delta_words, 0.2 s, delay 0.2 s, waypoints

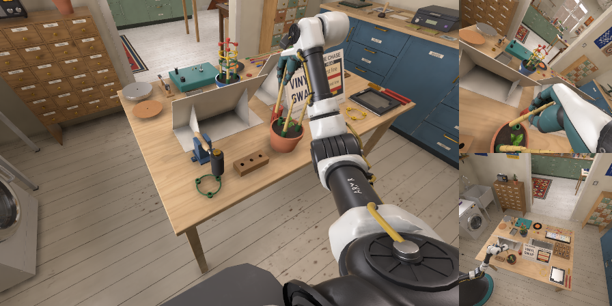R 195 357 663, -3 100 5, -30 -5 95, 2, tips 15 39 124, 24 57 125, 6 54 125, -10 42 58, -22 41 53. Base. Head -27 47. Camera 671, 1 74 67, 100 -1 0

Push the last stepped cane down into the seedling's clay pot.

R right 31 down 19 away 36 cw 7 tipright 1 close 2t501506498i499496498m500499500r500500499l500499500 B500500500
